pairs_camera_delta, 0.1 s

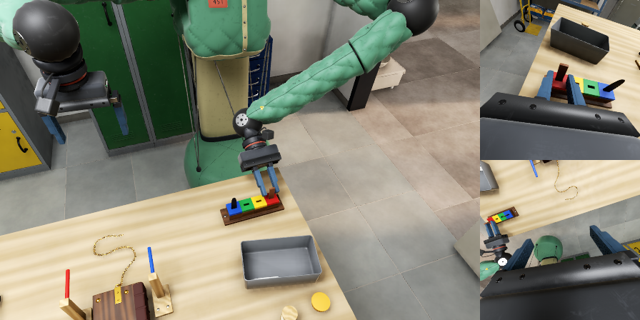R -290 -54 658, 0 67 75, -98 16 -14, 110. L 83 85 922, 29 93 -24, -94 24 -23, 26. Camera 798, 0 -67 -74

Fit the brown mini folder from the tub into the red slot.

R: position x=+0 y=+0 z=+0 rotation rx=-0.1 ry=+0.0 rz=+0.0 | L: position x=+0 y=-10 z=-7
